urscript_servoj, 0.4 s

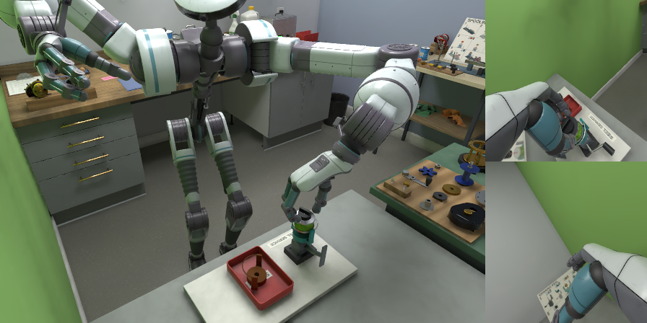R joints 56 140 -25 135 -55 -13 -108, 594 -349 518, 57 73 -38, 82 -54 19, 119, tips 21 -14 152, 30 130 154, 6 130 155. L joints 126 41 -95 95 119 -61 -44, 726 49 172, -1 2 -100, 3 100 2, 39, tips 22 -28 153, 33 -87 155, 9 -88 155. Torso joints 378. Base. Camera 1271 -335 735, -78 31 -54, 37 93 0
servoj([0.9742, 2.4470, -0.4353, 2.3535, -0.9571, -0.2197, -1.8918]) # right
rq_move(0) # right
set_thumb([0.021, -0.014, 0.152]) # right
set_index([0.030, 0.130, 0.154]) # right
set_middle([0.006, 0.130, 0.155]) # right
servoj([2.2038, 0.7118, -1.6567, 1.6623, 2.0682, -1.0607, -0.7749]) # left
rq_move(172) # left
set_thumb([0.022, -0.028, 0.153]) # left
set_index([0.033, -0.087, 0.155]) # left
set_middle([0.009, -0.088, 0.155]) # left
set_torso([0.378])
set_base([0.000, 0.000, 0.0000])

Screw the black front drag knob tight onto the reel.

servoj([0.9683, 2.4482, -0.4353, 2.3547, -0.9479, -0.2237, -1.9019]) # right
servoj([2.3552, 0.7782, -1.8501, 1.8694, 1.6903, -0.7677, 0.0285]) # left
rq_move(174) # left
set_index([0.033, -0.088, 0.155]) # left
set_middle([0.009, -0.087, 0.155]) # left
set_torso([0.379])
set_base([0.000, 0.000, 0.0004])
